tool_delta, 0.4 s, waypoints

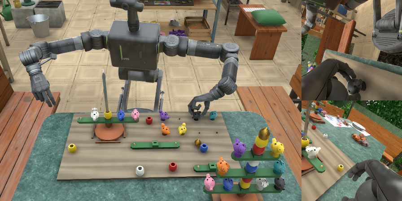R -450 814 1000, 22 97 -9, 37 -17 -91, 45, tips 15 17 124, 24 76 125, 6 77 125, -10 40 66, -22 39 60. L 261 950 1077, -21 91 -35, 86 0 -51, 33, tips 15 -24 124, 24 -72 125, 6 -72 125, -10 -40 66, -21 -39 59. Base. Camera 999, 1 63 78, 100 -2 0

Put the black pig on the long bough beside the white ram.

R500500500t500500500i500500500m500500500r500500500l501500499 L483491475500500500481t502479494i499512498m500512497r500500498l500500498 B500500500
